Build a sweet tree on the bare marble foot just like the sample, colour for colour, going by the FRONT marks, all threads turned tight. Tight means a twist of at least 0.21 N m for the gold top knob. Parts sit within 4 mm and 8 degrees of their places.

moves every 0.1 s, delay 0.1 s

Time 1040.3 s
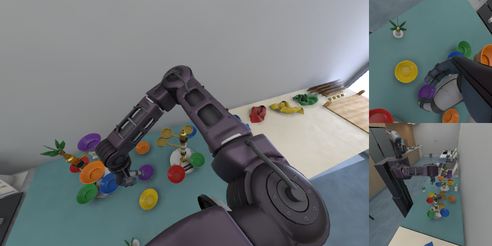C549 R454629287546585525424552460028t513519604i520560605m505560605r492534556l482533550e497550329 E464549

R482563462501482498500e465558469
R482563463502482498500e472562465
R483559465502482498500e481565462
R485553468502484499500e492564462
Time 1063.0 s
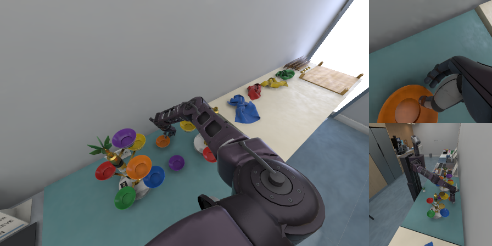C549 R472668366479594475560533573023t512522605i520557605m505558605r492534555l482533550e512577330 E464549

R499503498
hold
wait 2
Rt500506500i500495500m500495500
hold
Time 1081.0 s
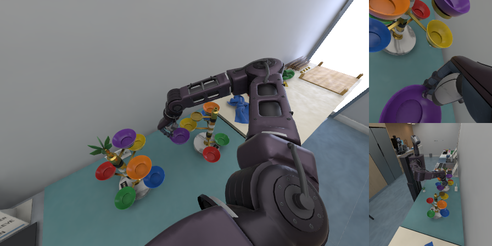C549 R484613333531595495407532516000t512533604i521540605m505542605r491535548l482535543e556544332 E464549

R511438519
R515449525e513485491
R520462532
R526481542
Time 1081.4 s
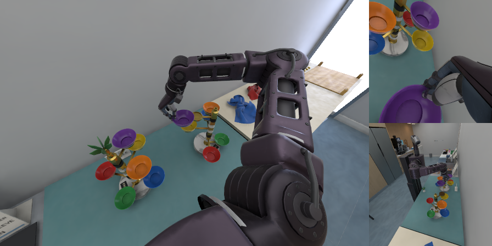C549 R490589342531595495407532516000t512533604i521540605m505542605r491536547l481535543e563536327 E464549

R530496548
R530512549t508534480i492481490
R528521545
R522525534
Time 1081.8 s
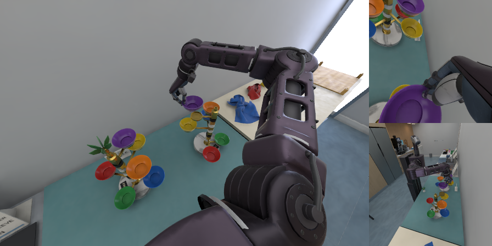C549 R499587357531595494407532516000t512533604i521540605m505542605r491536547l481535543e565539327 E464549

R516523523
R509519511e501504500
R503513504
hold
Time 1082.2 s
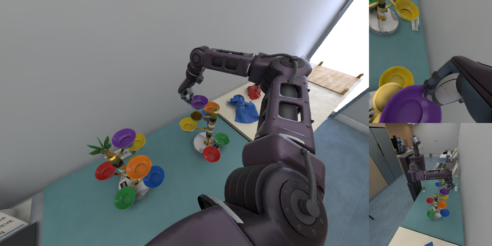C549 R506596367532595494407532516000t512533604i521540605m505542605r491536547l481535543e565542327 E464549

hold
Rt509534479i492481489
hold
hold
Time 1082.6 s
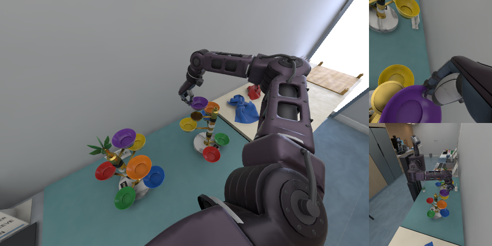C549 R506598368532595495407532516000t512533604i520540605m505542605r491536547l481535543e565542327 E464549

R499500496
R498501492501500501500
R497502486501500502500
R496503482502500503500
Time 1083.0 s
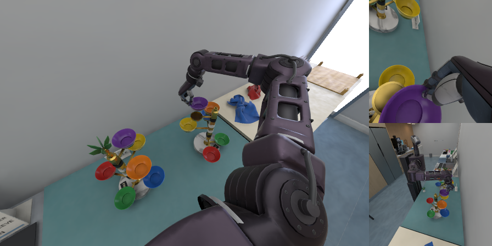C549 R506598367532595495407532516000t512533604i520540605m505542605r491536547l481535543e566542327 E464549

R496503480502500503500
R496503480502500503500
R496502484
R497502488
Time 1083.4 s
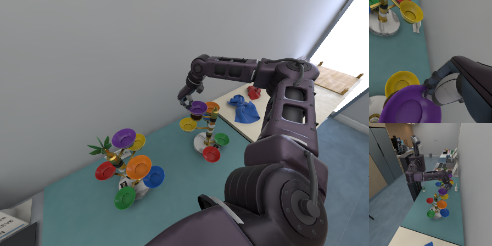C549 R504599361528596497405528516000t512533604i520540605m505542605r491536547l481535543e570544325 E464549

hold
hold
hold
R500502499500500501500
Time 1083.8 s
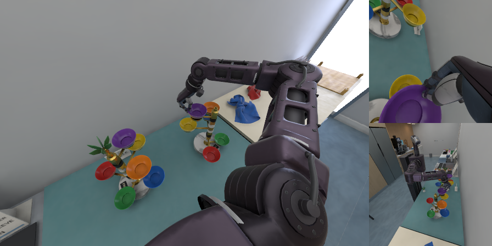C549 R504600358527596497405527517000t512533604i520540605m505542605r491536547l481535543e571544324 E464549

R500504499501500501500
R500507499
R499508499t510534479i492480488
R499506499
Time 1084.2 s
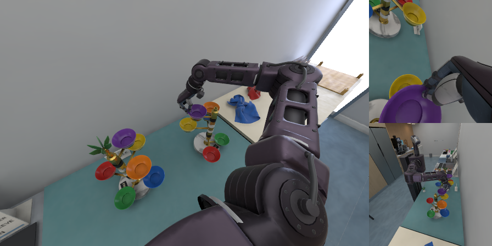C549 R504602358526596498405526517000t512533604i520540605m505542605r491536547l481535543e572545324 E464549

hold
hold
hold
R500501499
R500503499
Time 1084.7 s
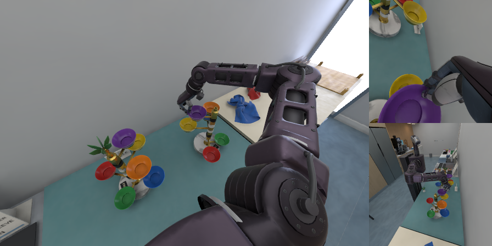C549 R504603358526596498405526517000t513533604i520540605m505541605r491536547l481535543e571545324 E464549

hold
hold
hold
Rt508527486i494484492m499487492
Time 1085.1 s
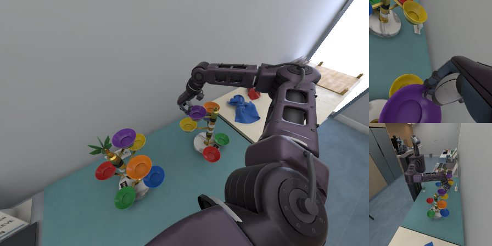C549 R504603358526596498405526517000t513533604i520541605m505542605r491536547l481535543e571546324 E464549

Rt503510497i498494498m500495498
Rt500499500i500501500m500501500
R500501499t500497500i500503500m500503500
Rt500496499i501507501m500505499
Rt501484500i501519500m500514499r500499504l501498502
Ri500516500m500515500r500499503l500499502
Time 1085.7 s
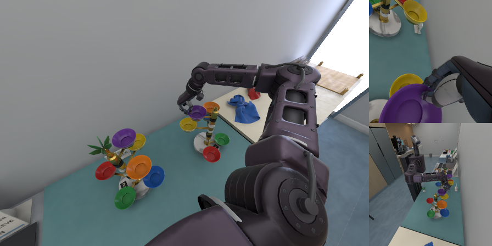C549 R504604358526596498405526517002t512530604i521544605m505545605r491536547l481535543e571546324 E464549

Rt500492500r500499506l500499503
Rt499500500i499503500r500499504
Rt500502500r500500503
Ri499500500r500500502l501498503
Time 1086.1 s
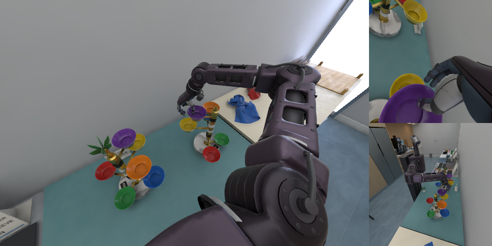C549 R504604358526596498405526517030t512518604i521560606m505559605r491534553l481534546e571546324 E464549

hold
R499499499l501500503
Rr500500501l500500501
R499498499
R498495499l500500501
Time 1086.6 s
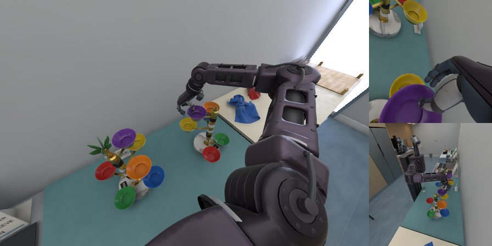C549 R504604358526596498405526517029t513519604i520560606m505560605r492534555l482532550e571546324 E464549

R496490499
R493485497500498500500
R490482493500496501500
R487486483500490502500
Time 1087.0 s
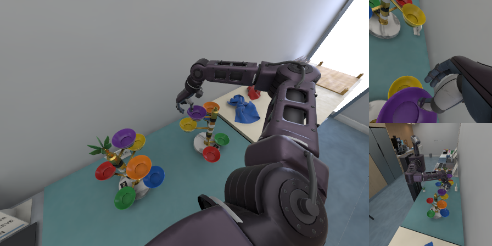C549 R502599357526597499405526515029t513519604i520560606m505560605r492534555l482533550e570544325 E464549

R485494471500484504500
R484509456499477505500
R484521446498472506500e504505498
R485526444498471506500
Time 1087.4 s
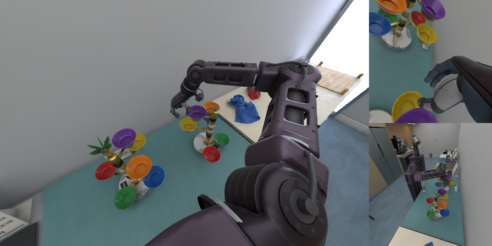C549 R497599346521598503403521494029t513519604i520560606m505560605r492534555l482533550e571545324 E464549

R487525449498474506500
R491519461498480505500
R494514473498486503500
R497507485499492502500
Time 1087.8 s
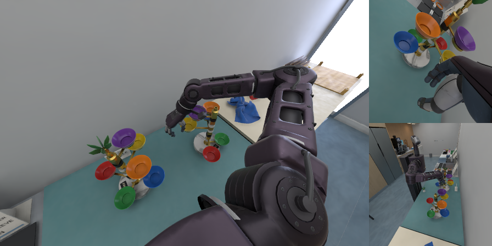C549 R493608329513599507408515464029t513519604i520560606m505560605r492534555l482533550e571547325 E464549

R498503493499497501500
hold
hold
hold
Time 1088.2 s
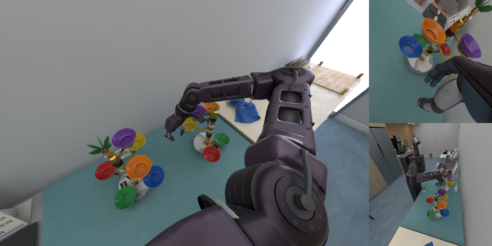C549 R492609327511599506409513460029t513519604i520560606m505560605r492534555l482533550e570548325 E464549

hold
B499500500
B493501500
B480502500
B466504500
B453506499
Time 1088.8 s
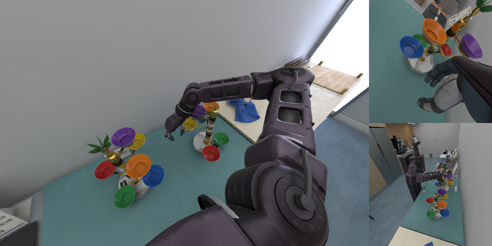C550 R492609326512599506409513460029t513519604i520560606m505560605r492534555l482533550e571547323 E465549

B444508499
B438508499
B436508500
B437508499
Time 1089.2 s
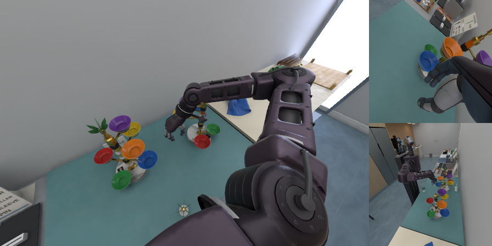C549 R492609327511599506409513460029t513519604i520560606m505560605r492534555l482533550e570548325 E464549

B443508499
B453506499
B465504500
R497501503 B479503500
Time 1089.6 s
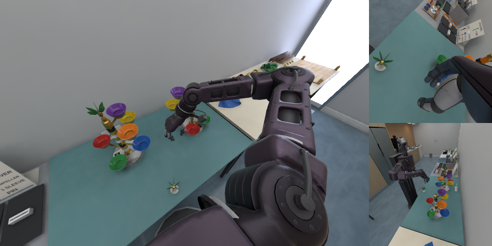C549 R492609327511599507409513460029t513519604i520560606m505560605r492534555l482533550e570548326 E464549

hold
hold
hold
hold
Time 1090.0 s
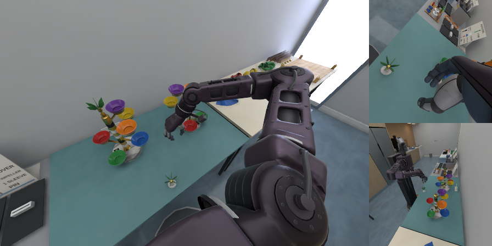C549 R492609327511599506409513460029t513519604i520560606m505560605r492534555l482533550e570548325 E464549

hold
hold
hold
hold
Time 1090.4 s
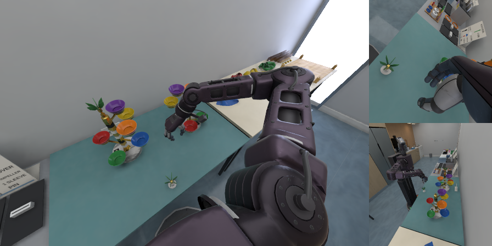C549 R492609327511599506409513460029t513519604i520560606m505560605r492534555l482533550e570548325 E464549

R499501499
R500507499e501508499
R500516499e501516499
R500524499e501526499
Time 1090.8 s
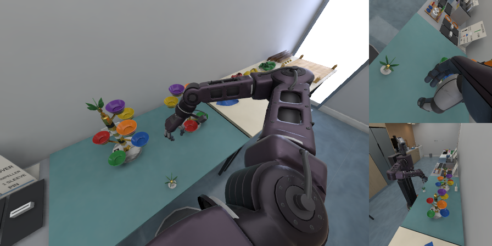C549 R492609327511599506409513460029t513519604i520560606m505560605r492534555l482533550e570548325 E464549

R499526499e500528500
R499524499e500527500
R499517499e500519500
hold
